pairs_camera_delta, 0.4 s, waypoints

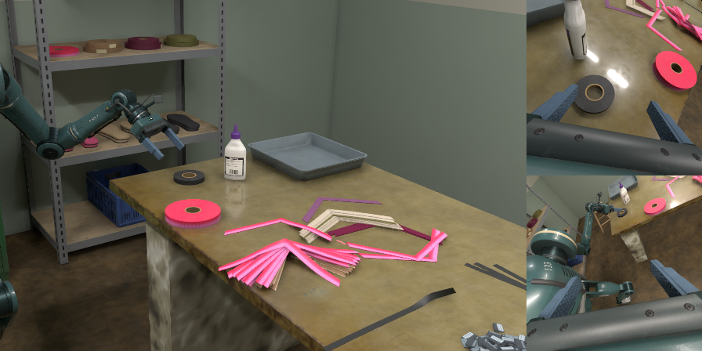R -810 -209 1309, 52 30 80, 59 54 -59, 110. L -281 -76 1873, 68 73 -6, -39 29 -88, 110. Camera 705, 3 -93 -36

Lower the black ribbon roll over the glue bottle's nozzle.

R: position x=+0 y=+0 z=+0 | L: position x=+15 y=+18 z=+23 rotation rx=+1.7 ry=-4.6 rz=-1.1
